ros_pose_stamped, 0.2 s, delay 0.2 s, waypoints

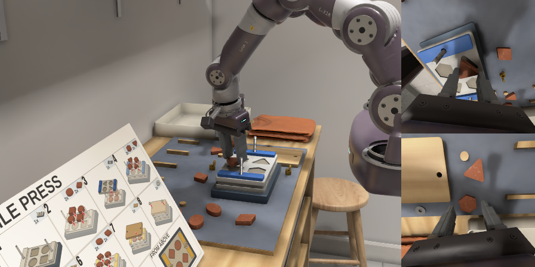R 521 -272 55, 1 1 -100, 99 15 1, 57. L 429 23 96, -11 -16 -98, 87 -50 -1, 39. Base. Camera 151 1191 548, 29 -91 -31, -95 -30 -1
right_pose: {position: {x: 0.5212, y: -0.2718, z: 0.0553}, orientation: {x: -0.652, y: -0.758, z: -0.006, w: 0.001}}
right_gripper: {position: 0.0565}
left_pose: {position: {x: 0.4286, y: 0.0230, z: 0.0964}, orientation: {x: 0.861, y: 0.498, z: -0.087, w: 0.045}}
left_gripper: {position: 0.0387}
base: {forward: 0.0000, left: 0.0000, turn_left: 0.000}

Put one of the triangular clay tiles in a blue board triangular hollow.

right_pose: {position: {x: 0.5212, y: -0.2718, z: 0.0513}, orientation: {x: -0.651, y: -0.759, z: -0.006, w: 0.001}}
left_pose: {position: {x: 0.4286, y: 0.0230, z: 0.0944}, orientation: {x: 0.861, y: 0.500, z: -0.087, w: 0.043}}
left_gripper: {position: 0.0363}
base: {forward: -0.0002, left: -0.0001, turn_left: 0.000}
